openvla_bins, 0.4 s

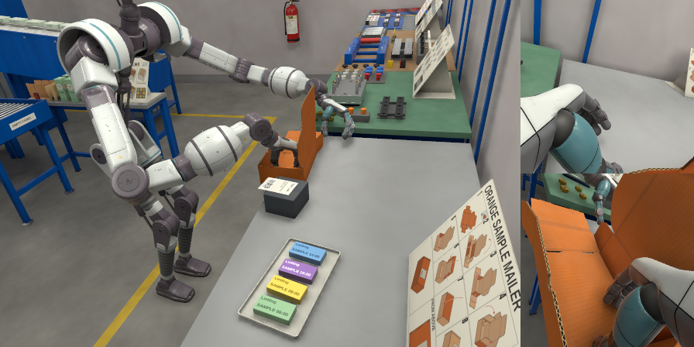R 106 -13 1457, 11 85 51, 90 -31 32, 56, tips 21 19 153, 30 95 155, 6 96 154. L 317 -170 1613, -18 95 -27, -94 -9 33, 59, tips 22 -18 153, 29 -97 155, 6 -98 155. Base. Camera 1565, -10 -85 -51

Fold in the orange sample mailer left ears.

128 128 128 128 128 128 116 129 129 128 128 128 128 128 128 128 116 152 104 114 117 143 128 128 129 128 128 128 128 128 128 128 128 128 128
